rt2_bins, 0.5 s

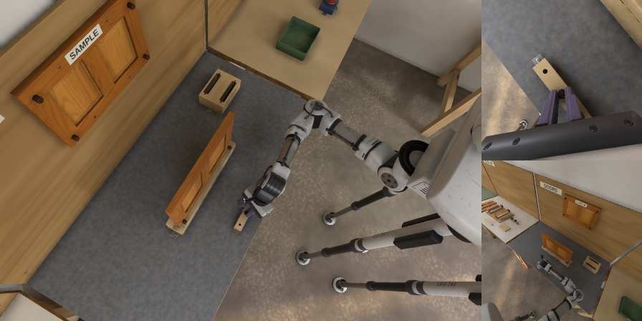R 563 371 42, 10 33 -94, 96 -27 0, 14. Base. Camera 518 635 1143, 16 -35 -92, -78 -62 9

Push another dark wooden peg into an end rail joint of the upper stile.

0 139 135 165 139 102 129 254 128 128 128
